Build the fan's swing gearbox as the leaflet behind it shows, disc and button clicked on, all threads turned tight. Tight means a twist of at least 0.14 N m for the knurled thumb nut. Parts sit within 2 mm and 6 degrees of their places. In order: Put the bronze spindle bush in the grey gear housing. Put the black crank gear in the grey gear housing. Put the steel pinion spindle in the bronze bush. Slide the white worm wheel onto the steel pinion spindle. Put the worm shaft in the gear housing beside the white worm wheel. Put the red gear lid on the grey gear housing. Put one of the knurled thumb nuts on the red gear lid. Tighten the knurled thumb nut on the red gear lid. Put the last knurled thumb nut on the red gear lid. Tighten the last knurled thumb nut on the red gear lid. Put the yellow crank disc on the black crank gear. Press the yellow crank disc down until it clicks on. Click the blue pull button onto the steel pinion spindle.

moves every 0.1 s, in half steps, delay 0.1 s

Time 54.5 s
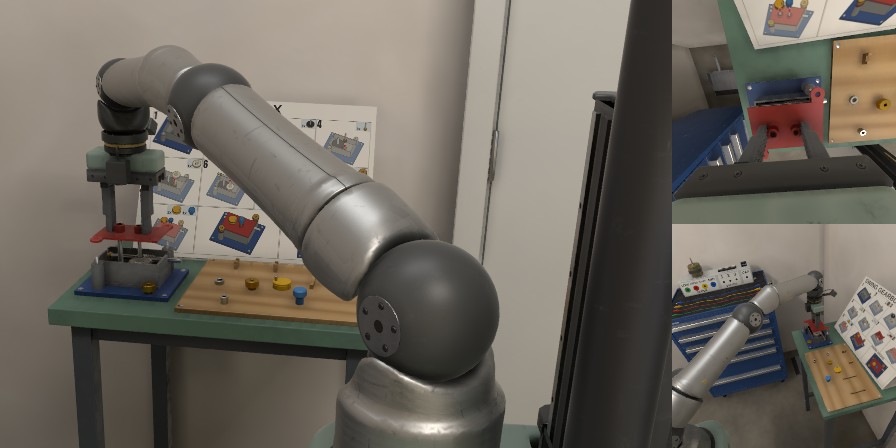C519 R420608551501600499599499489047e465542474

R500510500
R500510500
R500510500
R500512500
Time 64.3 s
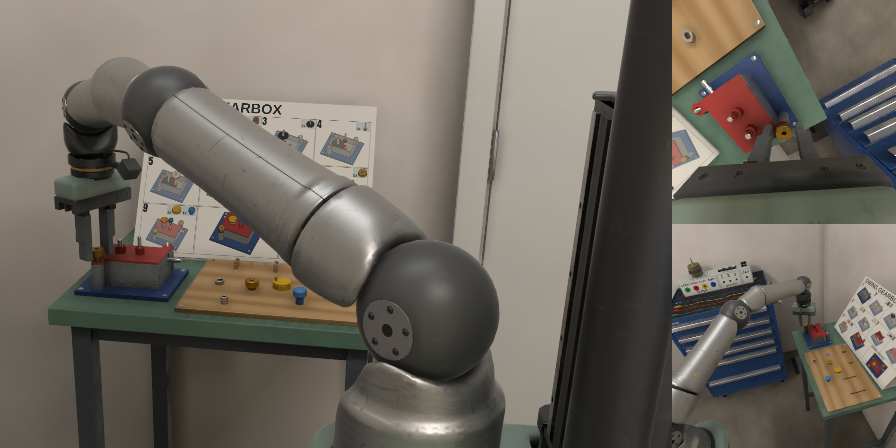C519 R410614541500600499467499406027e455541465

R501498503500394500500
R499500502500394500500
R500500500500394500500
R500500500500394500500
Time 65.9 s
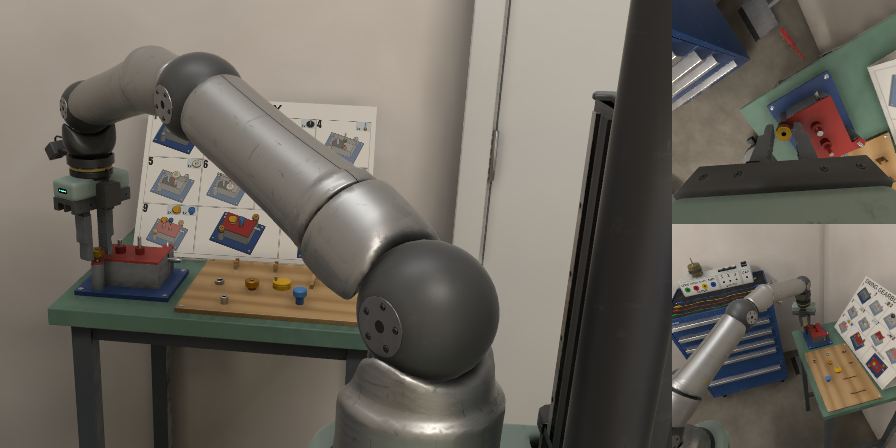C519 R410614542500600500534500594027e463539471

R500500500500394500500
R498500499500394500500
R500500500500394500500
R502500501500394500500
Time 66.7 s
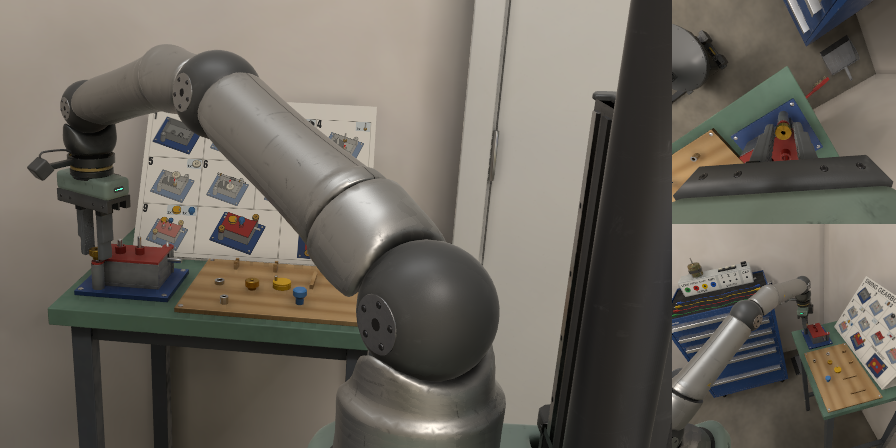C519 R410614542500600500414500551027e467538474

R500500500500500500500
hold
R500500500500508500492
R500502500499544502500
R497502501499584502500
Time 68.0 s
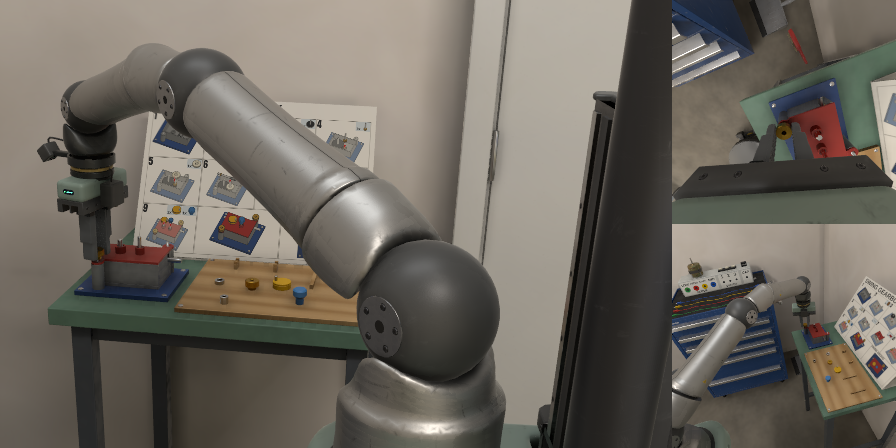C519 R410614542500600500563500578021e462538470

R497502501502606501500
R499502502500604500500
R499502502500604500500
R499502502500604500500
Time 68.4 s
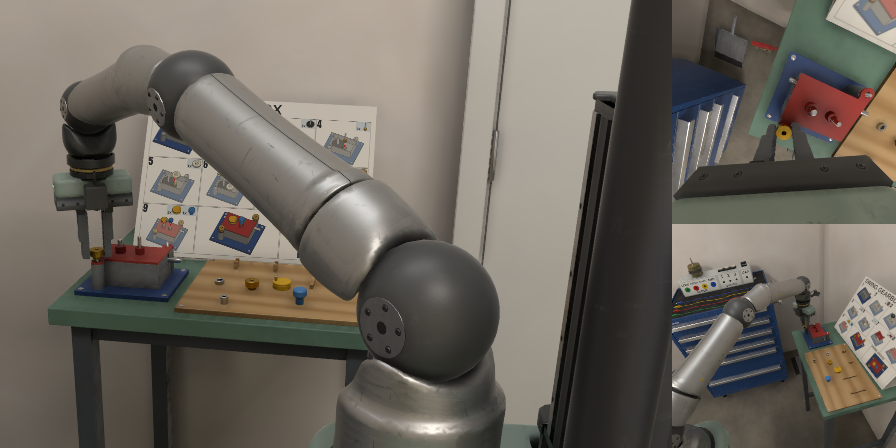C519 R410614542501600500598499520021e460539468

R498502499500604500500
R498502499502604501500
R498502499502604501500
R498502499500606500500
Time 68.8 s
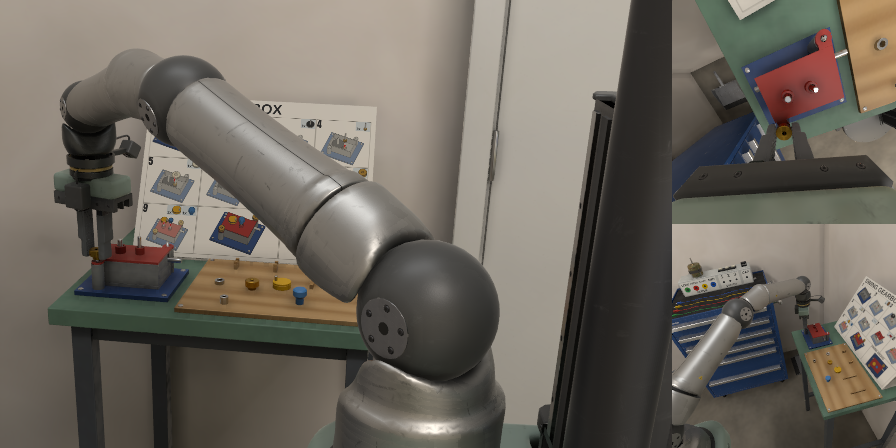C519 R410614542501600500577500436021e458539466

R500502500499606502500
R500502500500604500500
R500500500500604500500
R500500500500604500500
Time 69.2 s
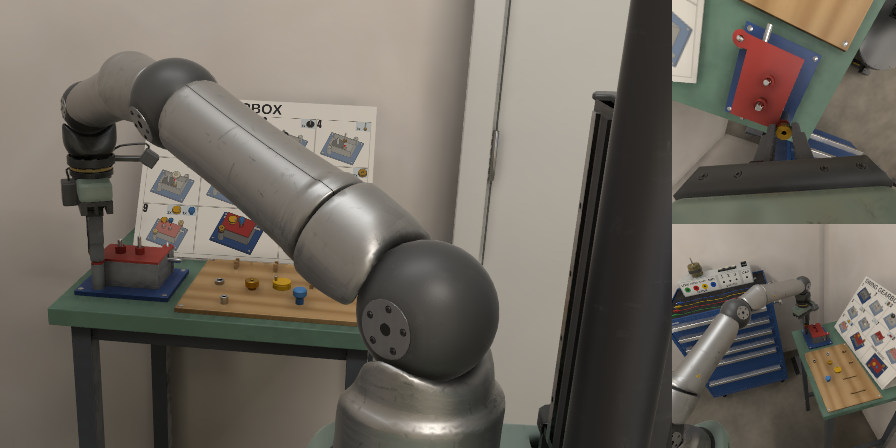C519 R410614542500600500508500400021e456541465

R500500500500604500500
R501500498500590500507
R501500498500516500500
R500500500500436500500
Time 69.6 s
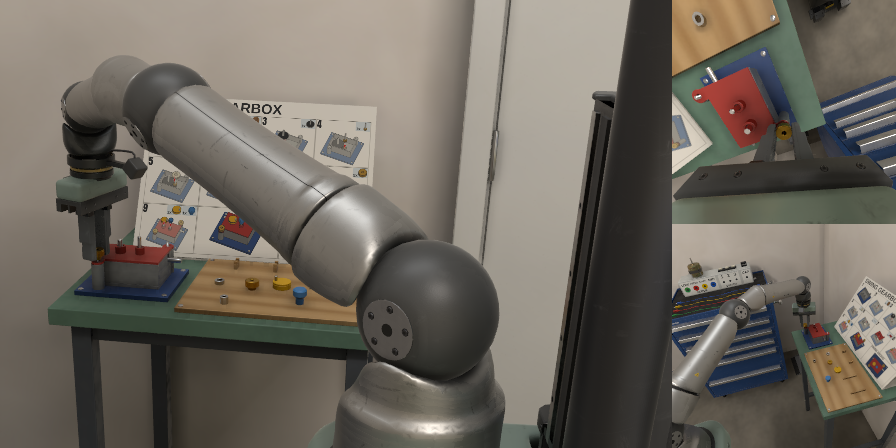C519 R410615541500600500453500412028e455541464

R499500502500400500500
R500500500500394500500e503498502
R500500500500394500500
R500500500500394500500
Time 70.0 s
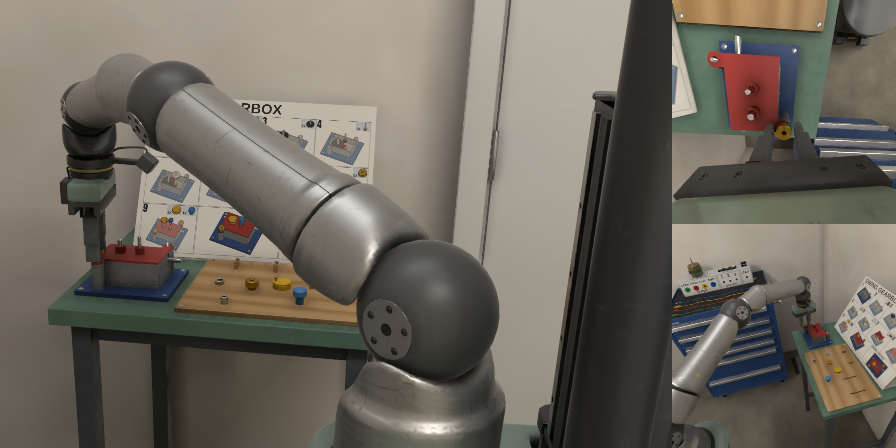C519 R410614541500600500524500403028e456541465

R502500501500394500500
R500500500500394500500
R500500500500394500500
R500500500500394500500
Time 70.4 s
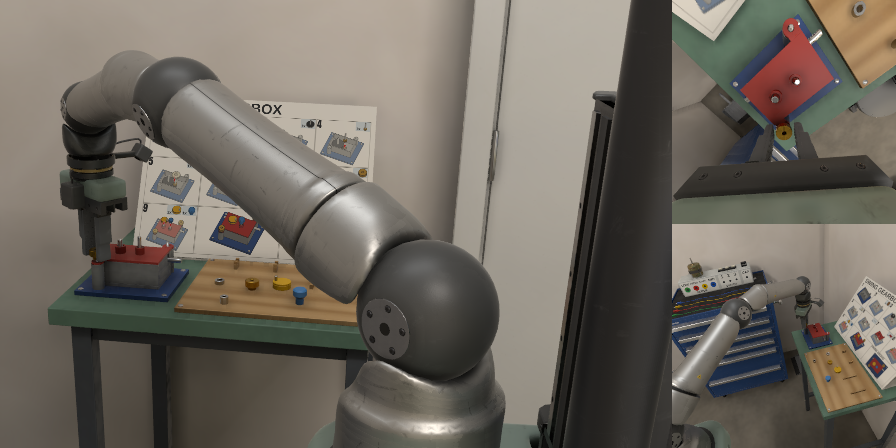C519 R410615542500600500592500460028e458539467

R500500500500394500500
R500500500500394500500
R500500500500394500500
R500500500500396500500
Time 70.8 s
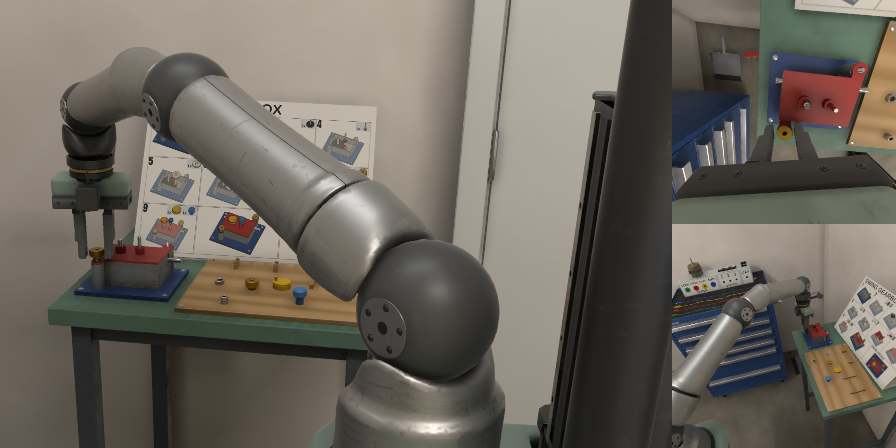C519 R410614542500600500592500538028e460538468

R500500500500394500500
R498500499500394500500
R500500500500394500500
R500500500500394500500
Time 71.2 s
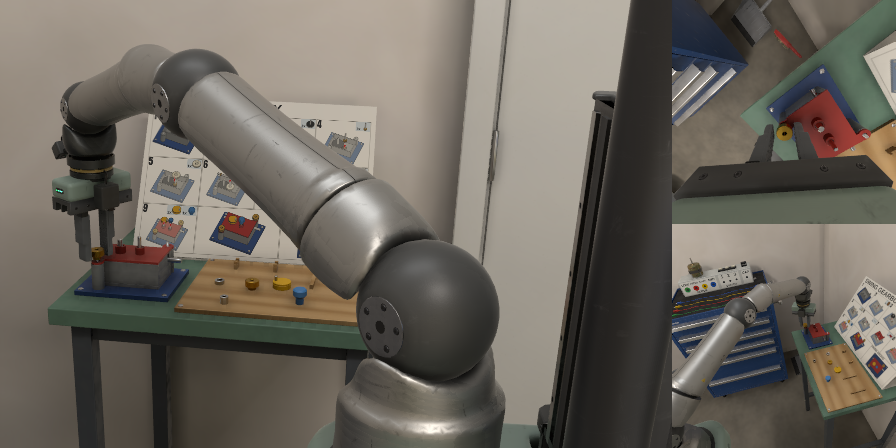C519 R410615542500600500546500589028e463538470

R500500500500394500500
R500500500500394500500
R500500500500394500500
R500500500500394500500
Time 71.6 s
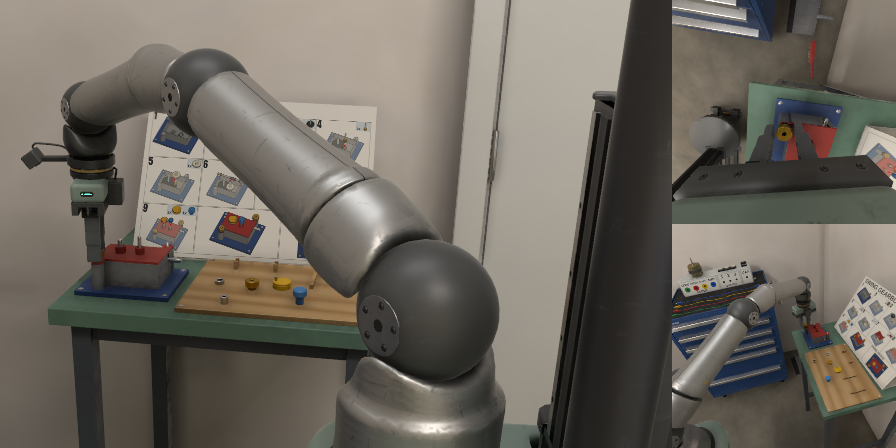C519 R410614542500600500458500591028e465538472

R500500500500394500500
R500500500500402500500
R500500500500440500500
R498502499500480500500
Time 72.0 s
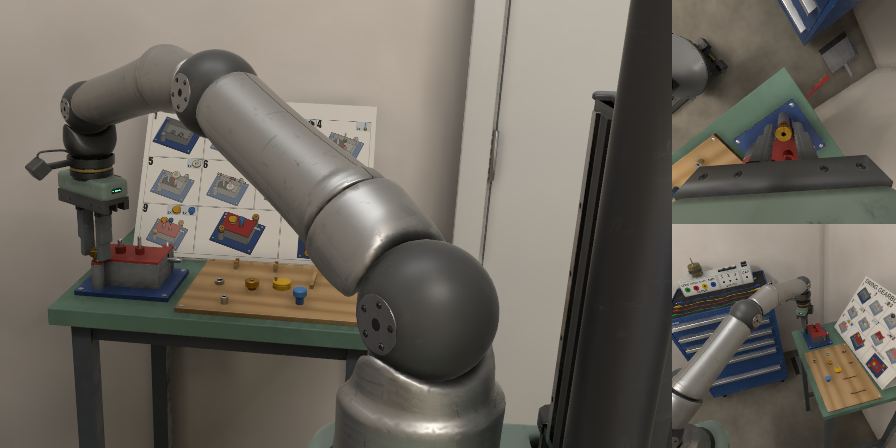C519 R410614542500600500411500546028e467538474

hold
R500500500
R502500501500508500492
R500500500500544500500
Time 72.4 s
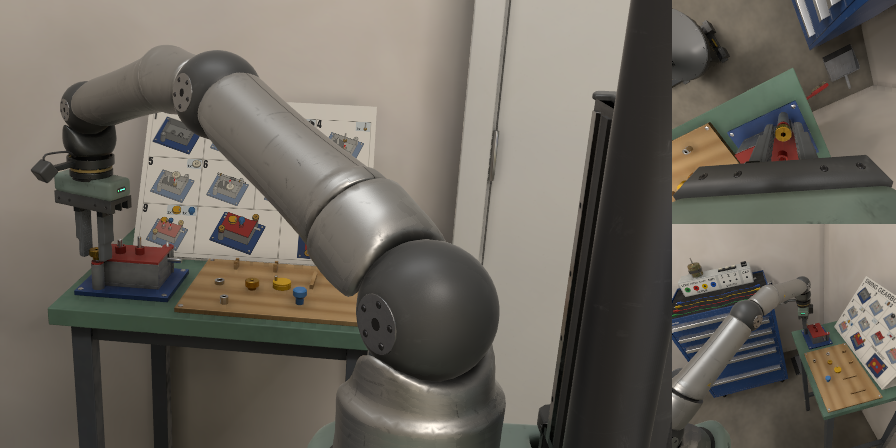C519 R410615542500600500412500547021e467538474

R500500500500584500500
R500500500500602500497
R500500500500606500500
R500500500500606500496
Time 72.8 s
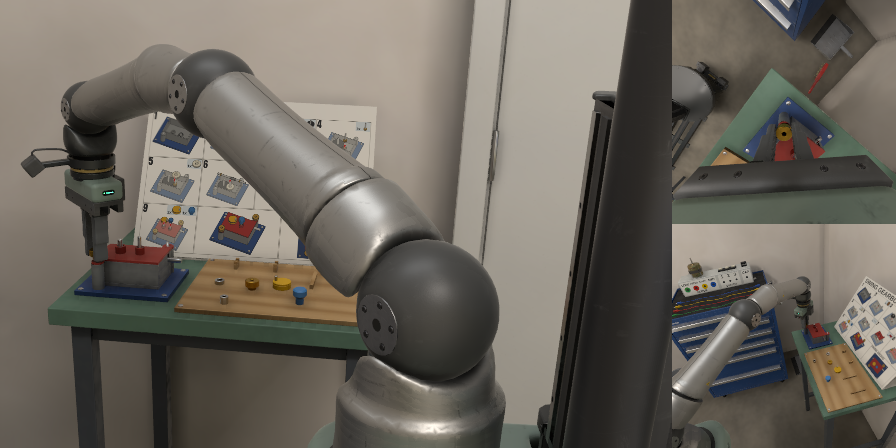C519 R410615542500600500454500589021e465538472

R500500500500606500508
R500500500500608500500
R500500500500608500500
R500500500500606500500
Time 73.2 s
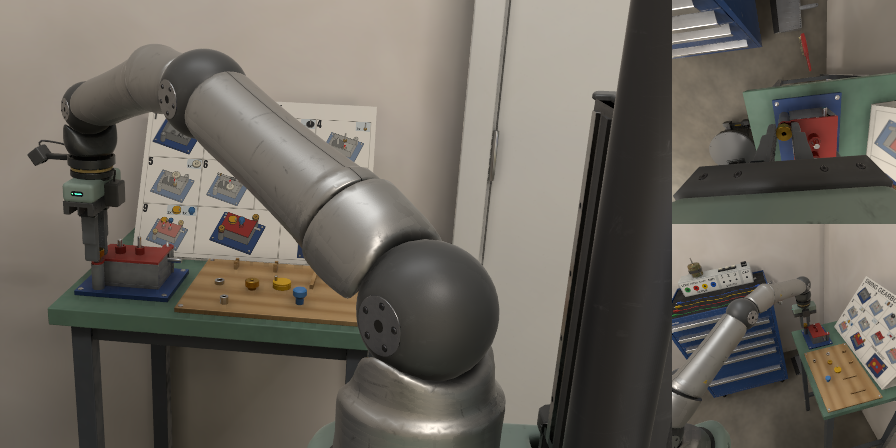C519 R410615542500600500542500591021e462538470

R501500498500606500500
R501500498500606500500
R501500498500606500500
R501500498498606499500
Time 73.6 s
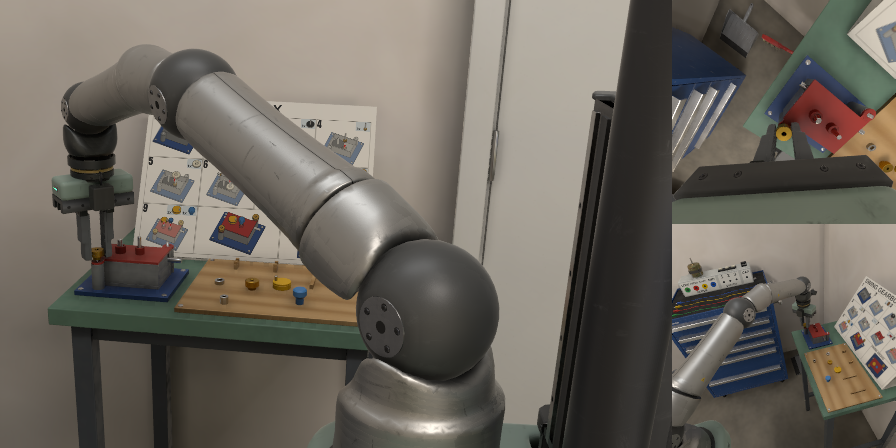C519 R410615542500600500591500542021e460538468

R501500498498606499500
R501500498500606500500
R501500498500606500500
R501500498500606500500
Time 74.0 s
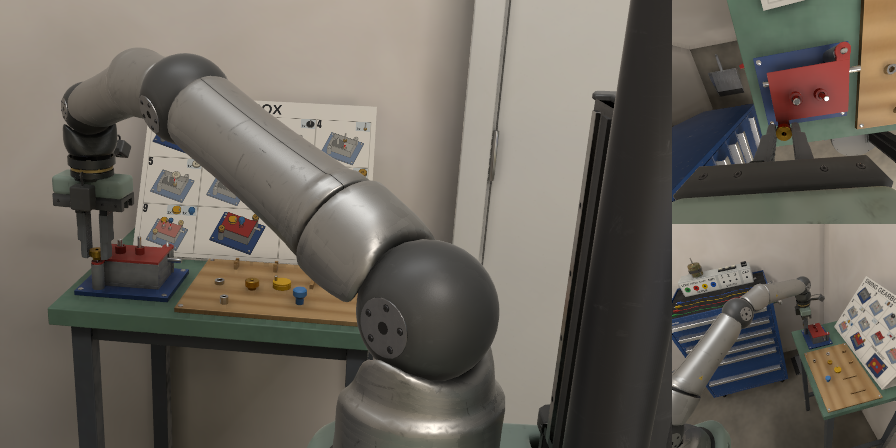C519 R410615542500600500589500454021e458539467

R501498498500606500500
R501498498500606500500
R501498498500606500500
R501498498500606500500
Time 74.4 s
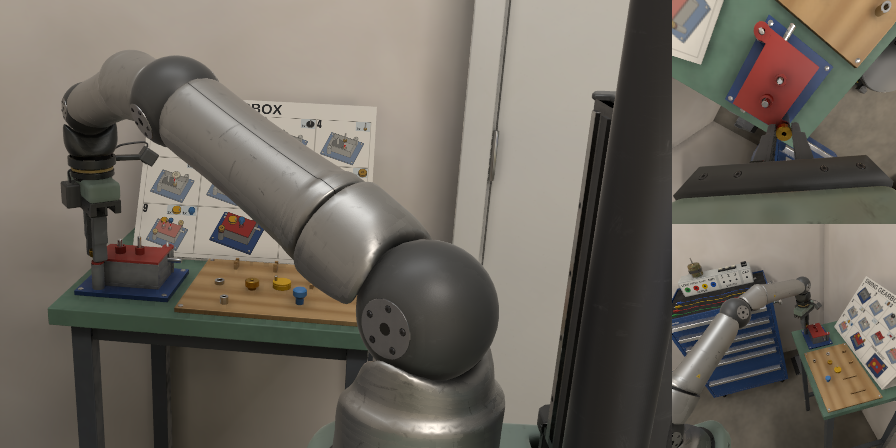C519 R410615542500600500538500407021e456540465

R501498498500606500500
R501498498500606500500
R500498500500592500510
R500498500500516500507
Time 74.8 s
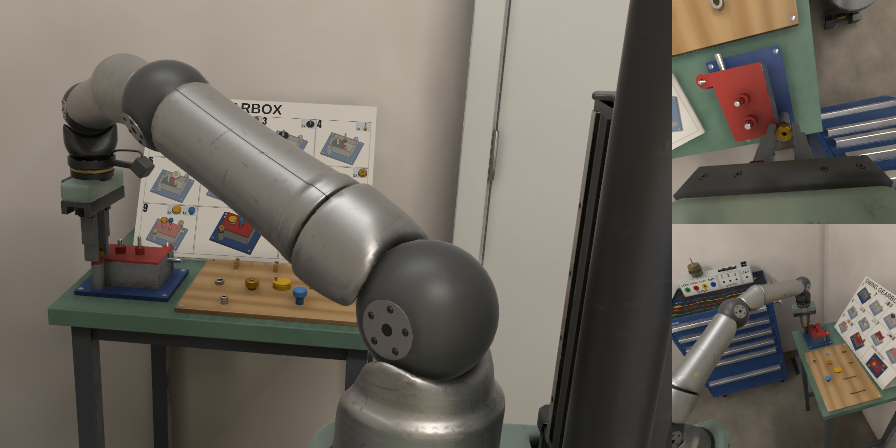C519 R410615542500600500460500408022e454541464

R500500500500436500500
R500500500500400500500
R500500500500394500500
R500500500500394500500
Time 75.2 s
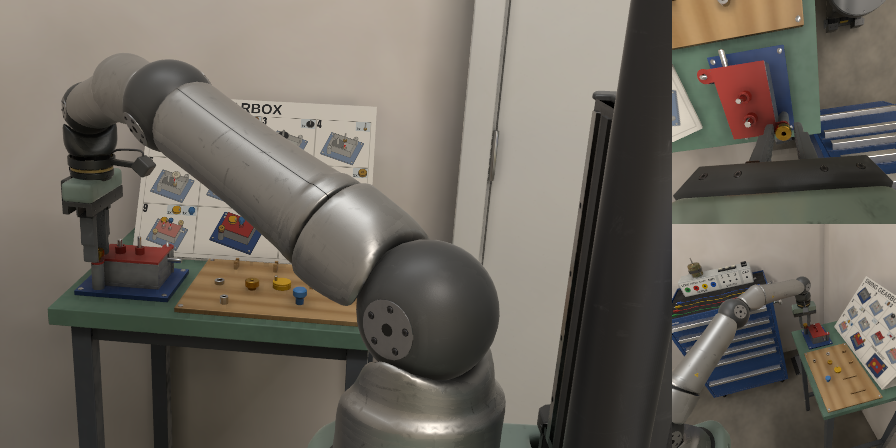C519 R410614541500600500504500400028e456540465

R500500500500394500500
R500500500500394500500
R500500500500394500500
R500500500500394500500
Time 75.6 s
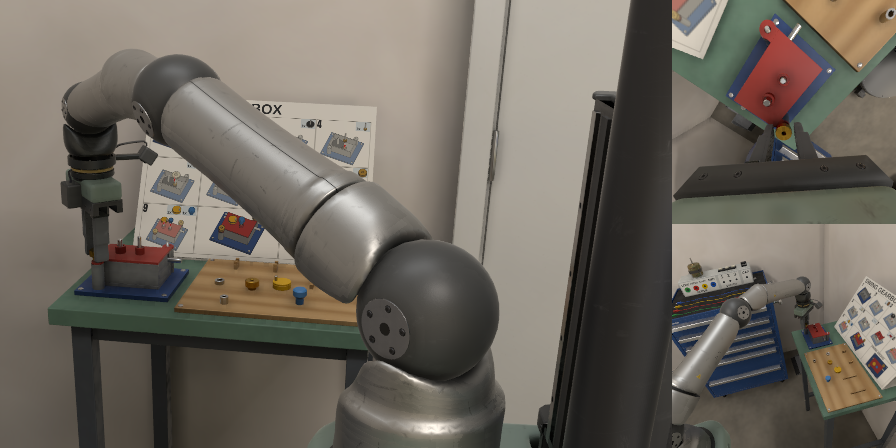C519 R410615541500600500575500434028e458539467

R500500500500394500500
R500500500500394500500
R500500500500394500500
R500500500500394500500
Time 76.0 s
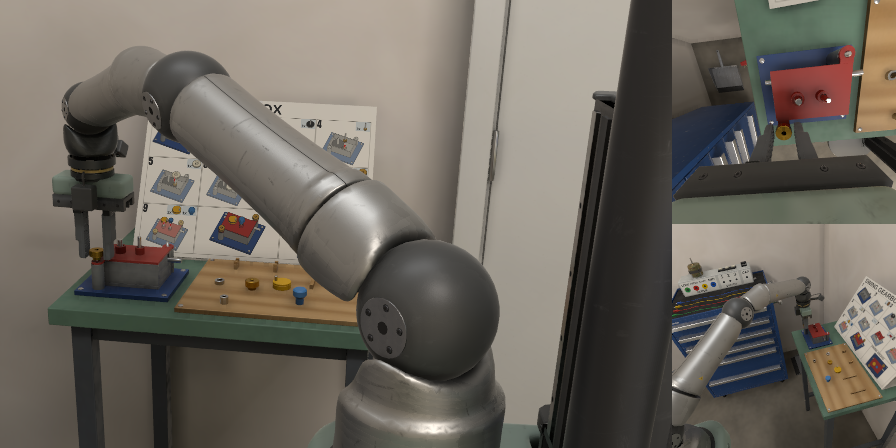C519 R410615541500600500600500508028e460538468

R500500500500394500500e503500502
R500500500500396500500
R501500498501396498500
R502500501500394500500
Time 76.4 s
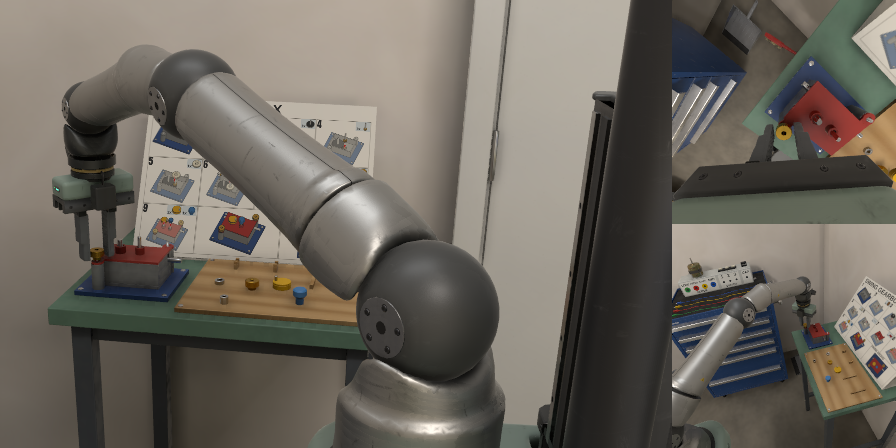C519 R410615541500600500555500583028e462538469

R500500500500394500500
R500500500500394500500
R498498499500394500500
R500500500500394500500
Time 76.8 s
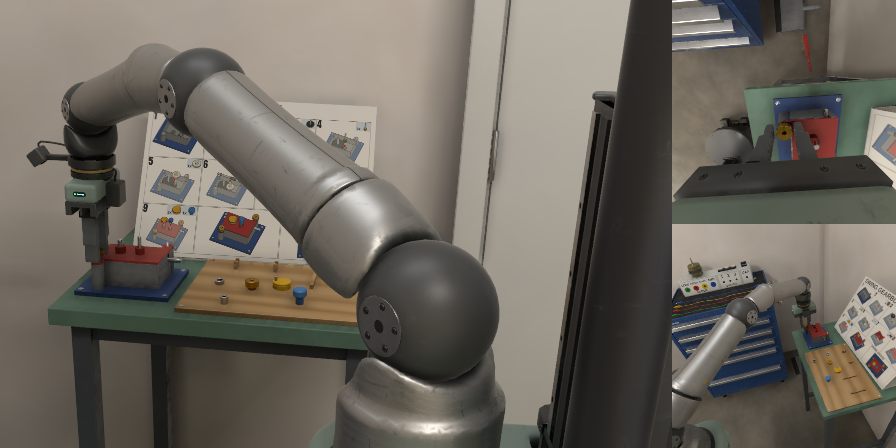C519 R410614541500600500478500598028e464538471

R500502500500394500500
R500500500500394500500
R500500500500402500500
R500500500500440500500
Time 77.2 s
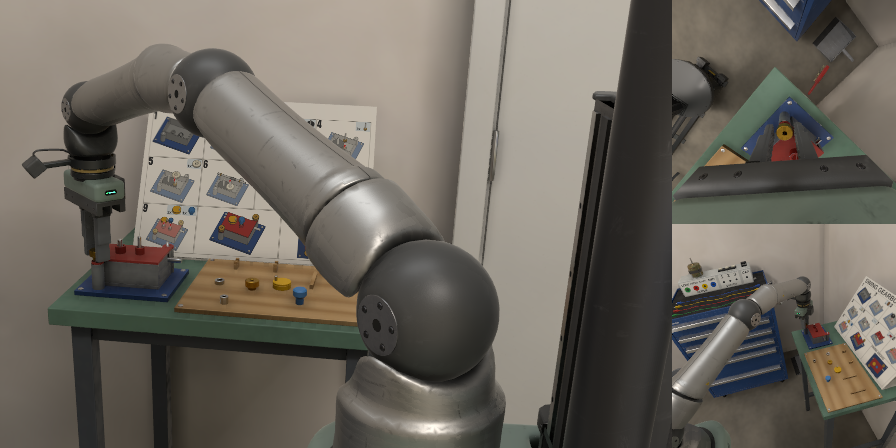C519 R410615541500600500415500553028e466538473

R500500500500478500500
hold
hold
R500500500500546500492
